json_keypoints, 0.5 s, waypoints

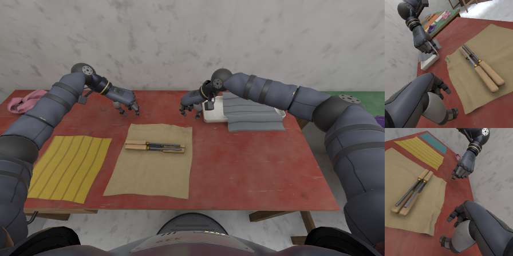R 560 8 892, 0 0 -100, 27 96 0, 22, tips 15 21 124, 15 72 125, 6 43 75, -10 40 67, -21 39 60. L 575 274 883, 0 0 -100, 1 100 0, 21, tips 15 -21 125, 16 -72 125, 6 -44 75, -10 -40 66, -22 -39 60. Base. Head 0 54. Camera 123 0 1407, 58 0 -81, 0 -100 0
{"right": {"points": [559.9, 8.0, 1011.7, 554.3, -11.7, 891.7, 565.5, 28.3, 891.8], "thumb": [14.9, 21.4, 124.2], "index": [15.0, 72.4, 125.2], "middle": [6.4, 43.4, 74.6], "ring": [-9.6, 40.0, 66.5], "little": [-21.3, 39.0, 60.1]}, "left": {"points": [574.8, 273.9, 1002.9, 575.1, 294.4, 882.8, 574.7, 253.0, 882.9], "thumb": [15.2, -21.4, 124.7], "index": [15.6, -71.8, 125.5], "middle": [6.2, -43.8, 74.7], "ring": [-9.9, -39.9, 65.9], "little": [-21.6, -38.7, 60.0]}, "base": [0.0, 0.0, 0.000], "head": [0.001, 0.948]}

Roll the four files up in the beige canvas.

{"right": {"points": [557.2, 33.2, 963.8, 557.4, 12.8, 843.8, 558.0, 54.0, 843.9], "thumb": [14.5, 21.3, 124.3], "index": [14.6, 72.0, 125.2], "middle": [6.3, 43.5, 74.7], "little": [-21.1, 39.0, 60.2]}, "left": {"points": [576.3, 274.5, 963.8, 576.6, 295.0, 843.8, 576.1, 253.5, 843.9], "thumb": [15.3, -21.3, 124.7], "index": [15.5, -72.0, 125.5], "middle": [6.1, -44.2, 74.1], "ring": [-10.1, -40.1, 65.5], "little": [-21.4, -38.8, 60.1]}, "head": [-0.001, 0.948]}
